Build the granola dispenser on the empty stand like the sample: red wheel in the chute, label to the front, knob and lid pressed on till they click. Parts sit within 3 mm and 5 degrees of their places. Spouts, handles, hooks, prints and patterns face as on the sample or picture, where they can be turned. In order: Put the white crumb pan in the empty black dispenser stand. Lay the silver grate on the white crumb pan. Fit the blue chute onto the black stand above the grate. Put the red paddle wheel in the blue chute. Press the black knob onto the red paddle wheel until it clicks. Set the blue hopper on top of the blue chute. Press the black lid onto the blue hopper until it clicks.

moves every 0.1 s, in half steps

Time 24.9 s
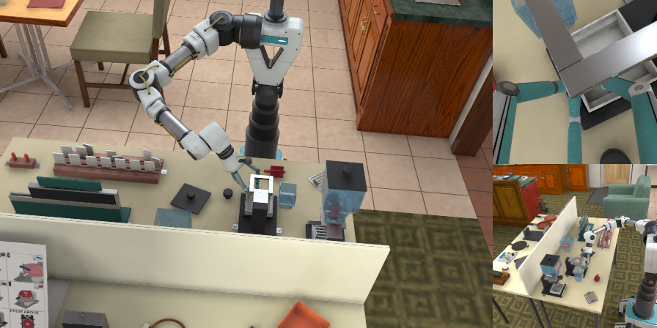C546 R528832533555583487424542450000t500496698i507504699m495502699e423768604

hold
hold
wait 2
Rt500507498i490494496m511494496
Rt500501500i500500501m500500501
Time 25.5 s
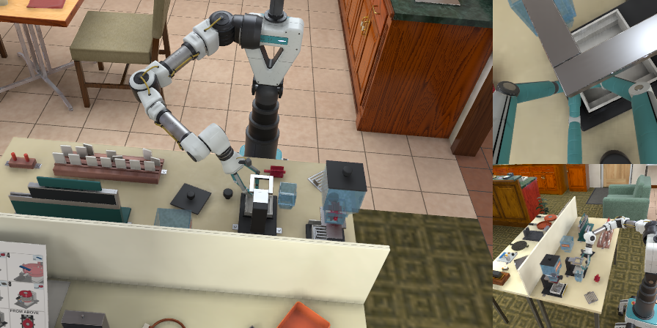C546 R528834533555583487424542450000t500496698i507504699m495502699e423769604

Rt500499500i501500500m499500500
Rt500499499i501501499m499501499
Rt500498499i501501499m498501499
Rt500498500i502501500m498502500
Rt500495500i503502500m494504500
Rt500495501i502501500m493505501
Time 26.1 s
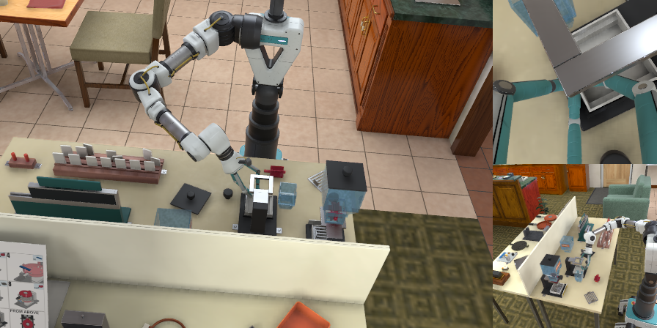C546 R528834533555583487424542450007t500491698i511507699m493503699e423769604

Rt500496501m493505501
Rt500498501m493505502
Rm493505502
Rm493505502
Rm493506502
R500496503
Rm493506503
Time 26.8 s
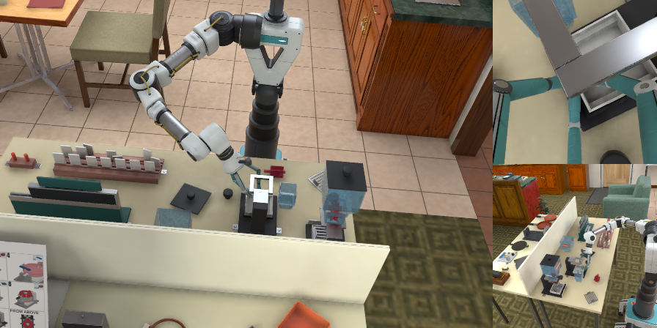C546 R528833533555582487424542450013t500487699i512507699m489506698e423769604

R500496503m493506503
hold
Rt500499500m494505503
hold
R503500502
R500496503m495504502
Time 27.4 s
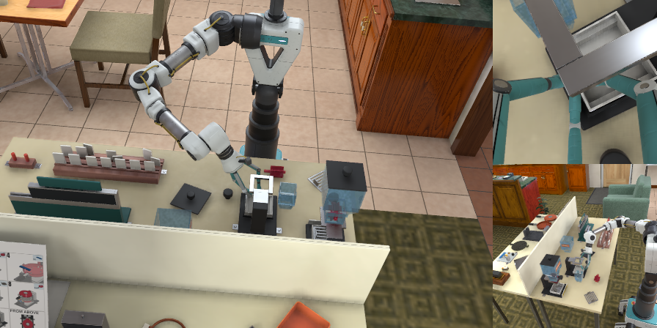C546 R527833533555582487424542450015t500486699i512507699m487507700e423769604

R486474509
R470448520499498502500e470470522
R472438557496490505500m498501501e459462534
R488446594492480507500t500497500i503502500m501499499e457462540
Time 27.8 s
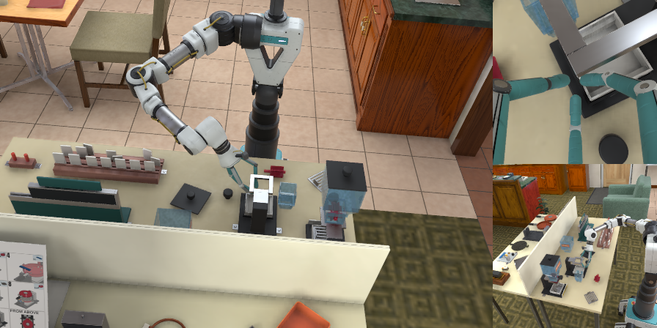C546 R524827536554583487425541449019t500486699i512507699m483511701e419765607

R509464626491472511500t500491500i508504500m497501498
R519474636491470511500t500486500i512507500m492504498
R525480638490470513500t500484500i514508500m487507499
R528486638490468513500t500483500i515509500m485508500
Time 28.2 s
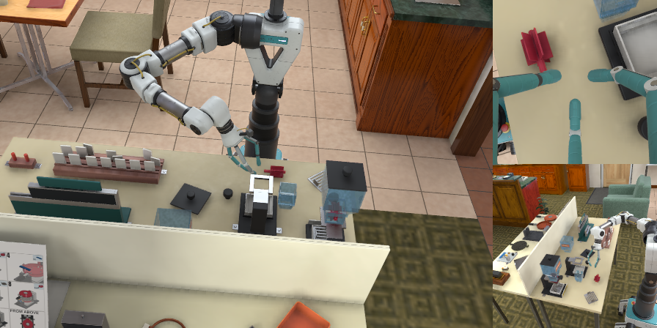C546 R525822558551585490432533435043t500471699i524514699m476514699e413760612

R534488637490466513500t500483500i515509500m485508500
R540488632490462513500t500483500i515509500m485509500
R549486613489458514500t500483500i515509500m485509500e519486469
R556486591488456516500t500487500i512507500m488507500
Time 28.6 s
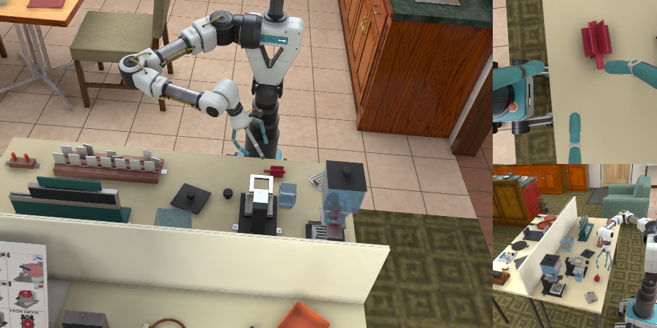C546 R531820580546589494445524420088t500449700i543525700m457525700e414759611

R562488560489456517500
R567490534489456517500
R574492506489456517500
R576492483489454517500
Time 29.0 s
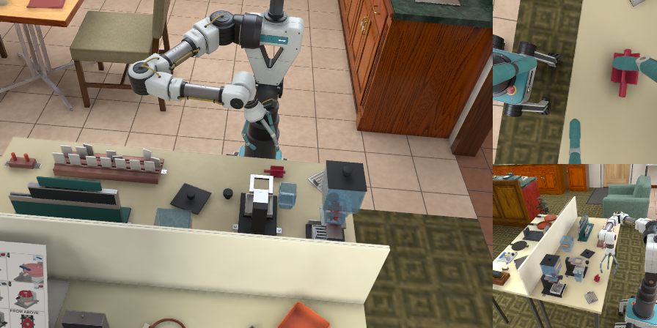C546 R541819588538592499465513407103t500442700i550529700m450529700e426756597

R580492461489454517500
R584492443489454517500
R586494435491456516500
R586494430491456516500
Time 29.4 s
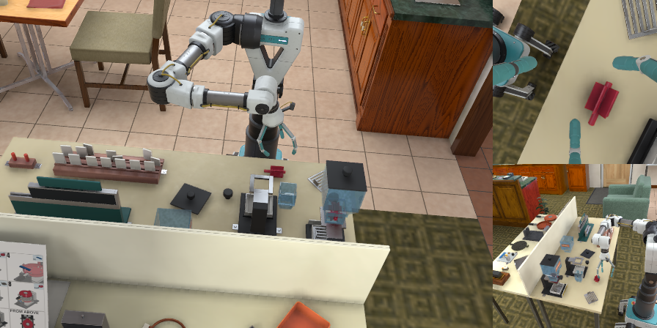C546 R554818580528596503490506401103t500442700i550529700m450529700e445754583

R586496435489456517500
R586496440489456517500
R587500449489456517500
R587502456491456516500
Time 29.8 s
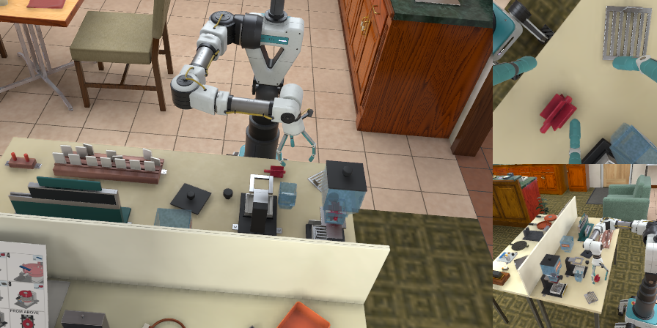C546 R567818569518598504516501401103t500442700i550529700m450529700e466750574

R586504470491456516500
R586508483491454516500
R585510497491454516500
R584514506491456516500
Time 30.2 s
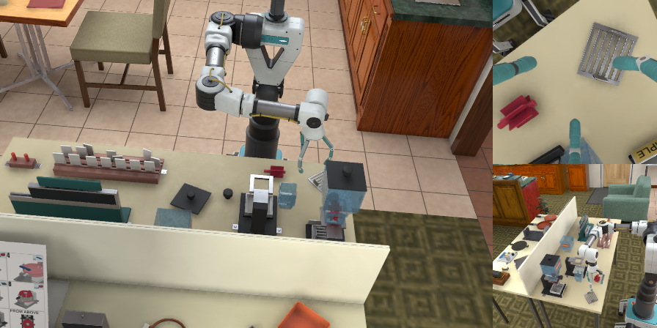C546 R581820565508600503541500409103t500442700i550529700m450529700e487747571

R571522509493464512500
R554528509494472511500
R532520504496484505500
R515510504
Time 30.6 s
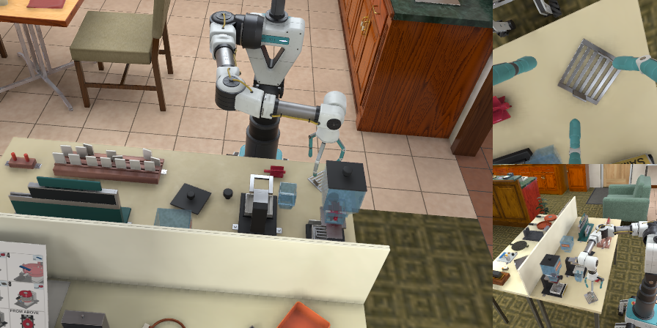C546 R590824566500600501557500418103t500442700i550529700m450529700e501747571

hold
hold
hold
hold
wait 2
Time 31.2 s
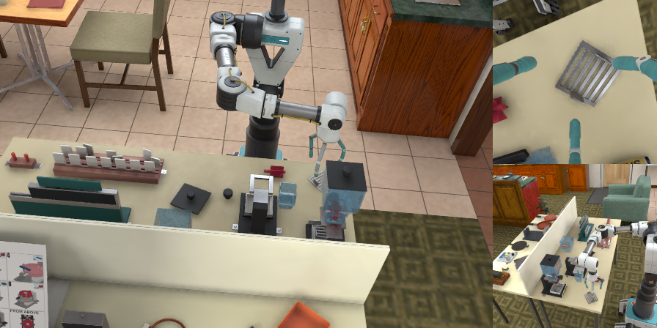C546 R591824566501600500558500418103t500442700i550529700m450529700e501747571

R500500503
hold
R499500502
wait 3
R505522504499500502500
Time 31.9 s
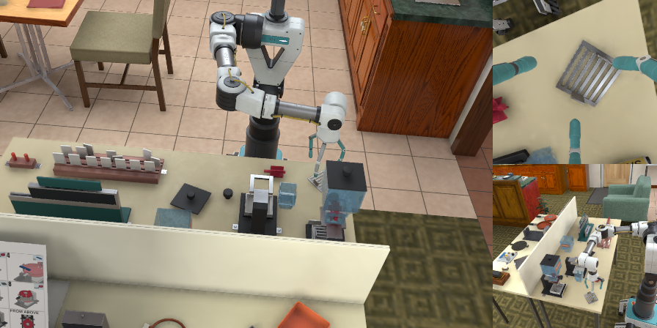C546 R590824566501600500558500418103t500442700i550529700m450529700e501747571

R509546504
R509560504
R508554503t500503500i498498500m502499500
R502540504t500505500i496497500m504497500
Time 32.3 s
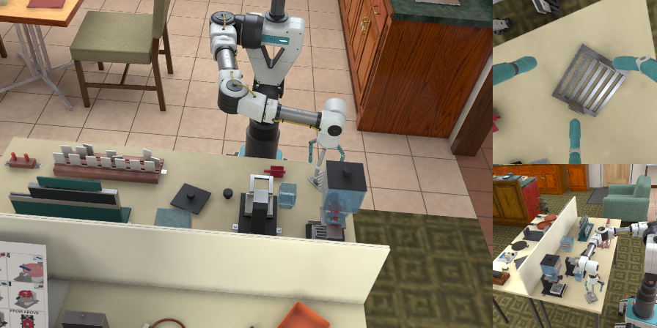C546 R591833566500600500558500418103t500442700i550529700m450529700e503751572

R502524501t500505500
R500512503t500505500i496498500m504497500
Rt500502500m503499500
Rt500506500i491495500m508496500
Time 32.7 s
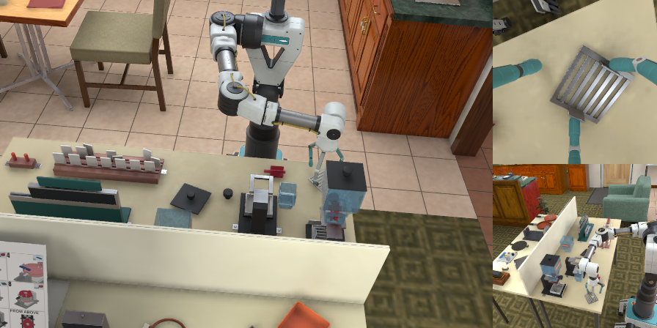C546 R591836566500600500558500418093t500448700i546526699m454526700e503753572

Rt500509499i486492499m514493499
R502498501t500510499i485492499m515492499
Rt500496500i498502500m502501500
Rt500493501i498504500m502503500
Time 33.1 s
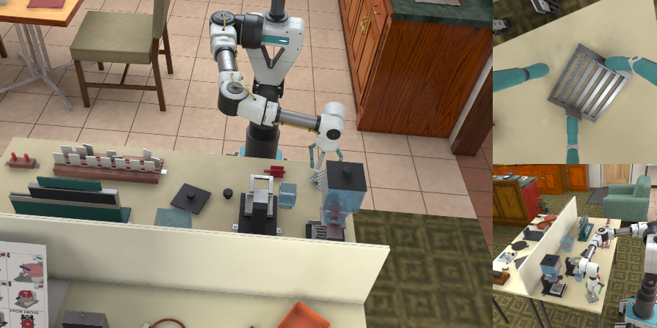C546 R591836566500600500558500418083t500456699i545522700m455522700e503753572

Ri497505500m503504500
Rm504503500
hold
Ri496500500m505500500
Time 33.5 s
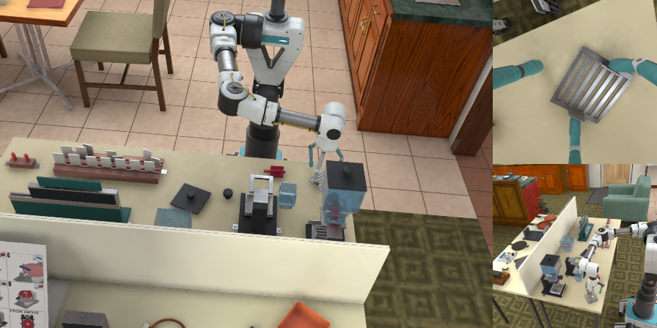C546 R591836566500600500558500418091t500450700i546527700m454527700e503753572

Ri495500500
R499490502
R496472502i494499499m506499499
R482454501500504500500m506498499
R462442501500510500500i493498499
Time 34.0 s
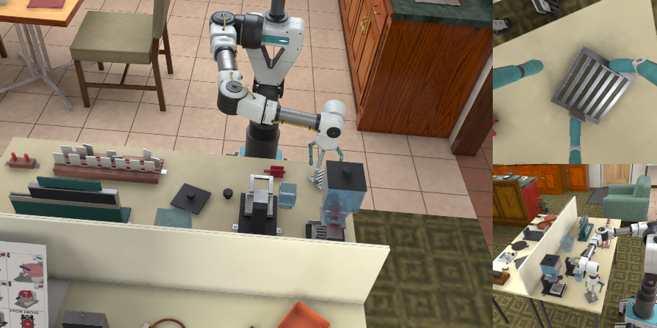C546 R591833566500600500557500418091t500450700i546527699m455527699e502751571

R437436500498516499500m507498500
R413432499497522498500i493497500
R393434498497528498500m508498500
R380444499497530498500i492497500
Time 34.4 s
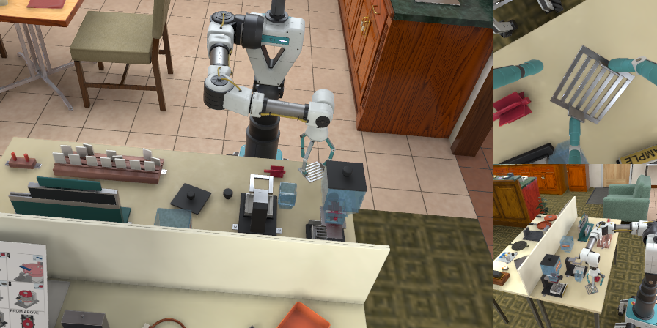C546 R578822566501600498548498412090t500450700i546526699m455526699e488745570

R372458495494532498500
R368474495494532498500i491498500m508498499
R366486493494534498500m509498499
R366496491497534498500i491498500
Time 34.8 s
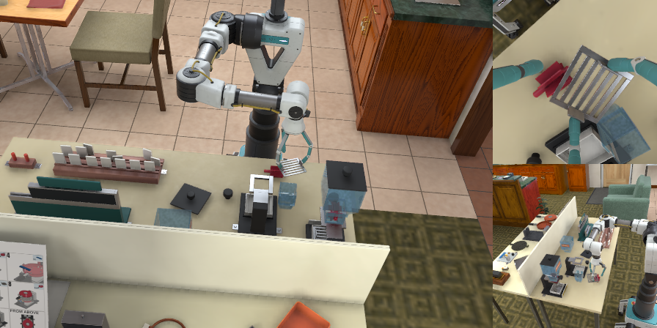C546 R556817564503600494530494405089t500450700i545525700m455525699e465742574

R370504479497536498500i490498500
R379510460497540498500m509498500e387500549
R403516433497540498500m510498500
R437520404498538499500i489499499
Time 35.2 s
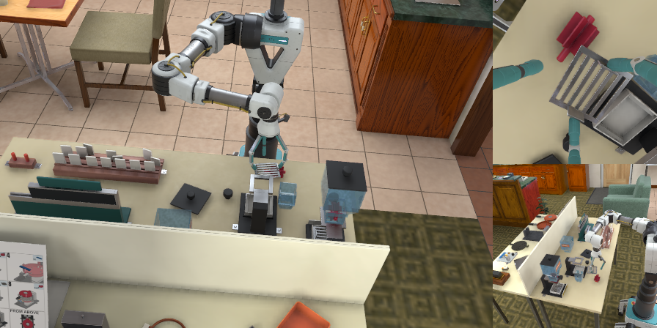C546 R535818558504600492508491401089t500450700i545525700m455525699e446742582

R472520385500528500500
R494516382i489499499m511498499
R503512394i489499499
R504510412497502500500m512498499
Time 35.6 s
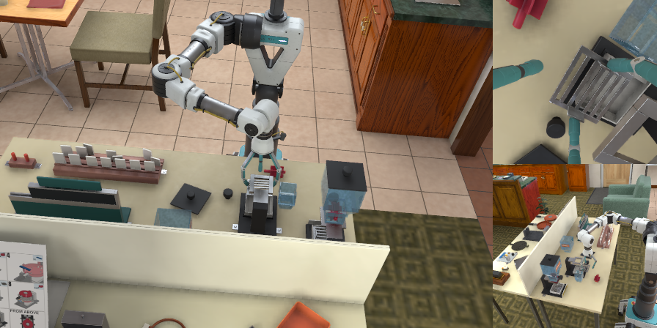C546 R531821541503600492496492400089t500450700i545525700m455525700e448744580

R504514432i488499499
R506518449
R506516466m513498499
hold
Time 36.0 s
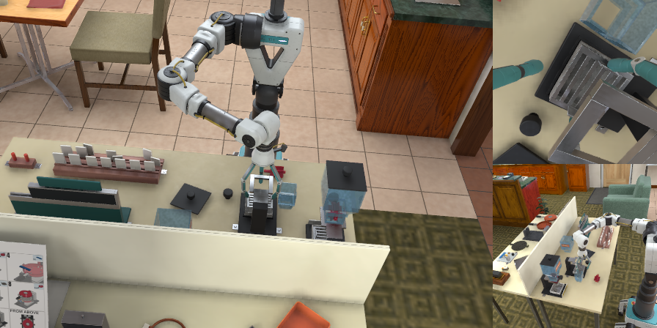C546 R531824529503600492496492400089t500450700i545525700m455525700e452746579

R504502495i487498499
Ri487498498
R502498501500500500500m514497499
hold
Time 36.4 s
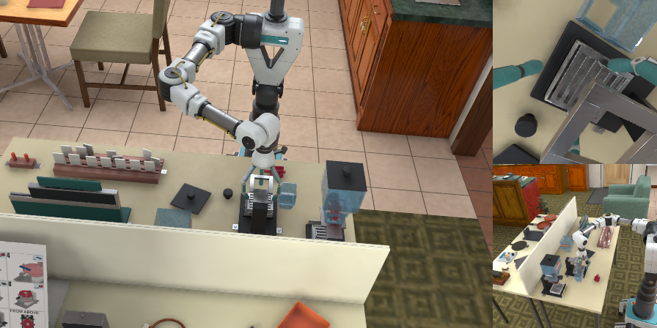C546 R532825528503600491496491400089t500450700i545525699m455525700e453746578

Ri486498499
Rm515497499
hold
R502502501503500500500
R501506498503502500500m516497499
R498510499
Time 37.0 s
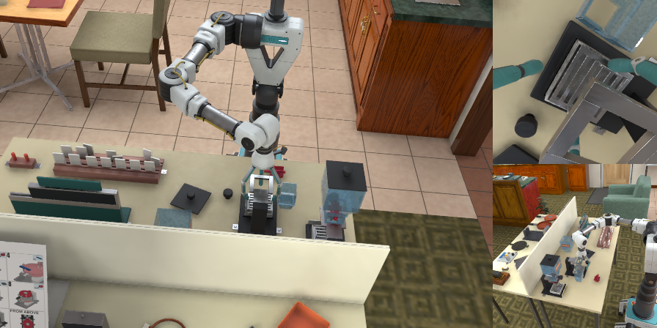C546 R532826528503600492495492400089t500450700i545525699m455525700e453747578

R496510502i485498500
R498510506500500503500i485498499
R501510508504500505500i484498499m516498498
R505510504511500506500i484497499
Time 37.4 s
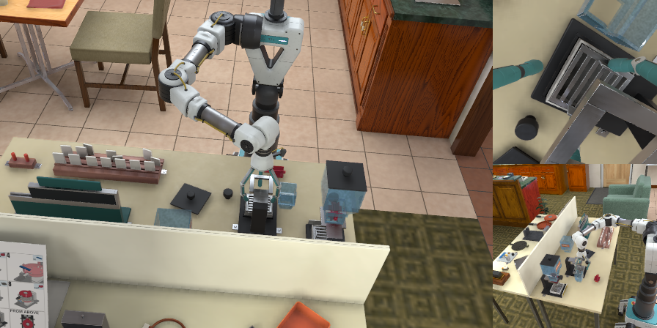C546 R531828528502600493495493400089t500450700i545526700m456525700e453748578

R507508498518500503500i483497499
R505504494516500502500
hold
Ri482497499m517498499
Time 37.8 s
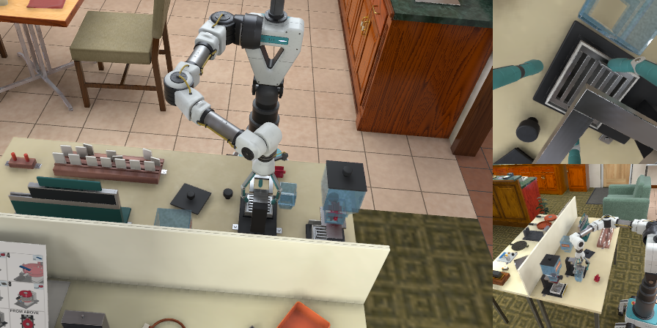C546 R531829528500600502495502400089t500450700i545525700m456525699e458749577

hold
hold
R501498508t500494500i487500499m512501499
R502498514t500490500i492503500m507504500
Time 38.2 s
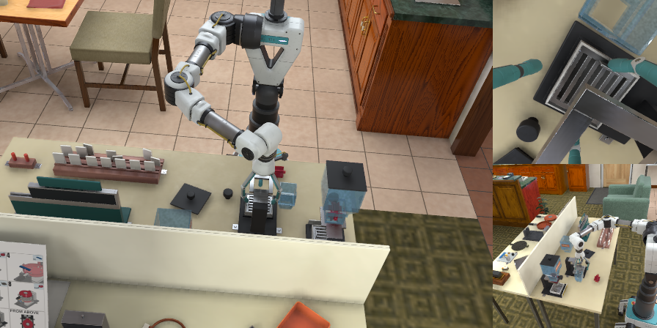C546 R531829528500600502495502400092t500446700i545526700m455526699e458749577

Ri494504500m506505500
Ri495503500m505503500
Ri496501500m504501500
Ri497500500m502500500
Ri498499500m501500500
Ri500499500m500500499
Ri501499499m499500500
Ri502499499m498500500
Ri502500500m497500501
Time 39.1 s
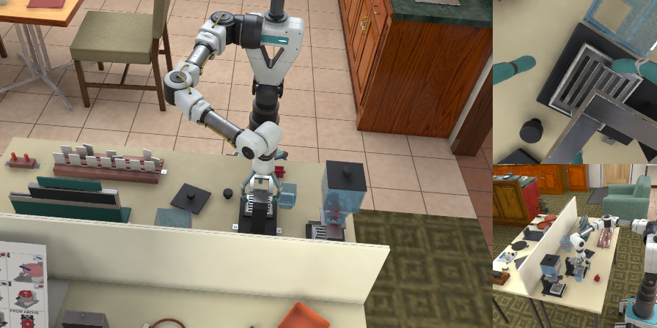C546 R531829529500600502495502400102t500440700i547530699m452531699e457749577

Ri504500500m496499500
Ri504500500
Ri503500500m498500500
Rm499500500
Rm499500500
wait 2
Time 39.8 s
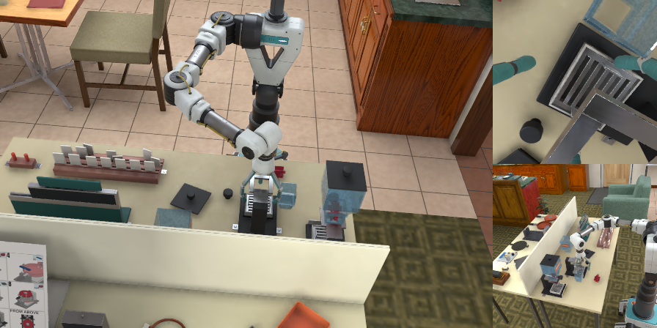C546 R531829529500600502495502400107t500440700i552530699m448530700e457749577

R500462503
R500430507500502500500
R504410534500508497500
R512418570502514494500
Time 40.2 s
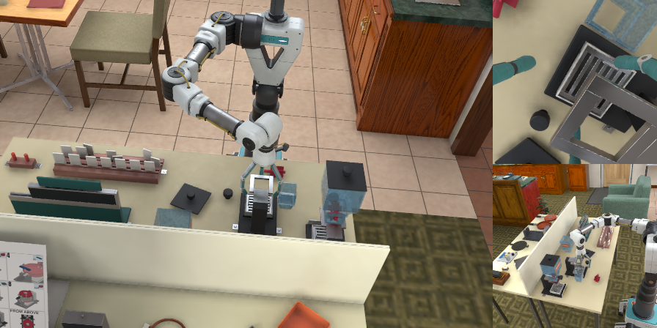C546 R531819532501600502493502400107t500440700i552530699m448530700e455745577

R518438605502522491500
R522460623503526490500t500502500i497498500m502499500
R525476622504530488500t500508500i493496500m507496500
R526484608505532486500t500512500i489494500m510494500e459504521
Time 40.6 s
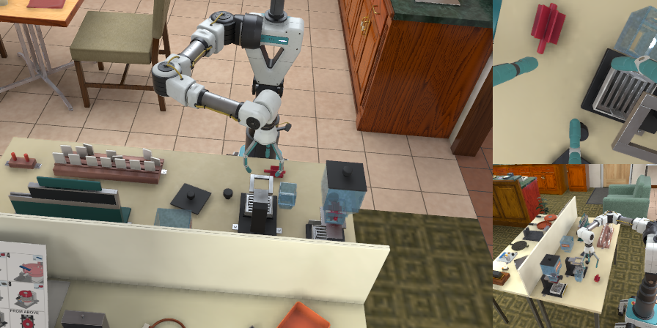C546 R535812551508600502478504403096t500446700i547527699m452528700e447743581

R525488582507534485500t500512500i489494500m510494500
R522488557507536485500t500512500i490494500m510494500
R521488531506538482500t500512500i490494500m510494500
R520486513506542479500t500512500i490494500m510494500
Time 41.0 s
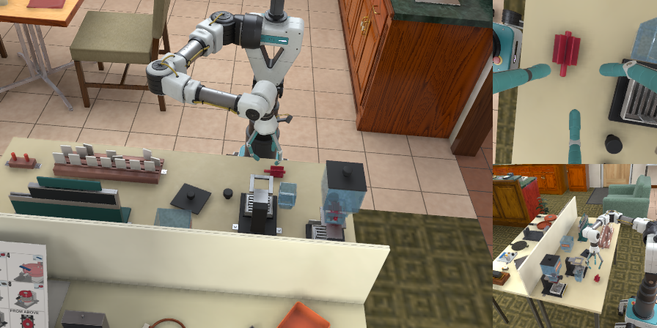C546 R539810560518598502459509409065t500462700i534519699m465520700e442743583

R519488495507542478500t500512500i490494500m510494500
R518488483505542476500t500513500i490494500m511494500
R519488469504542475500t500513500i490494500m511494500
R520490460504542475500t500506500i490494500m511494500
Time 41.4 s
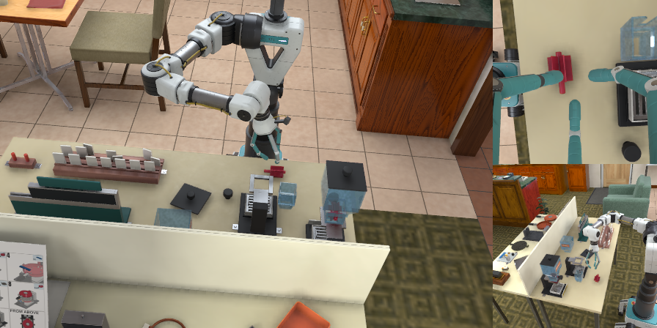C546 R543808557531595499439519423034t500478700i521512699m479512700e438747586

R519492452504542475500t500506500i496498500m505497500
R520496445504542475500i496498500m505497500
R521502440504542475500t500505499i496498499m504497499
R521506440504542478500t500501500i498499500m502499500
